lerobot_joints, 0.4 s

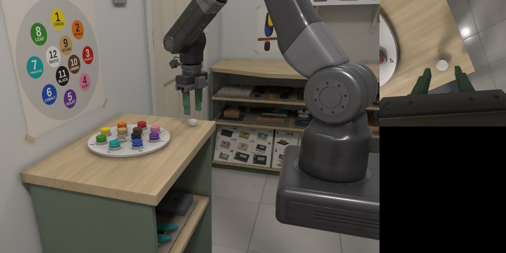R joints 24 42 89 0 49 -1, 482 -255 59, 0 0 -100, -38 -93 0, 46. Torso joints 425. Base. Camera 136 750 383, 32 -89 -34, -94 -33 -3
{"j1.pos": 23.5, "j2.pos": 41.9, "j3.pos": 89.3, "j4.pos": -0.1, "j5.pos": 48.9, "j6.pos": -1.3, "grip.pos": 42, "t1.pos": 424.5, "forward.pos": 0.0, "left.pos": 0.0, "turn_left.pos": 0.0}

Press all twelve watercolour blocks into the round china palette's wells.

{"j1.pos": 23.2, "j2.pos": 45.4, "j3.pos": 90.4, "j4.pos": 0.0, "j5.pos": 44.3, "j6.pos": -1.0, "grip.pos": 36, "t1.pos": 424.6, "forward.pos": -0.1, "left.pos": 0.1, "turn_left.pos": 0.0}
